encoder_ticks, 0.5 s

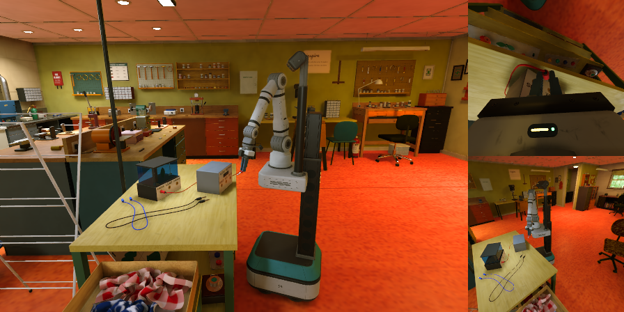R joints -63 4 143 -11 21 26, 231 302 101, 16 16 -97, -72 69 0, 13. Torso joints 490. Base. Camera -207 1676 569, 33 -91 -26, -94 -34 -1
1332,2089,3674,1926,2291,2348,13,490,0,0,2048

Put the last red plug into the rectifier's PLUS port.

1230,2109,3686,1510,2294,3065,0,490,0,0,2048
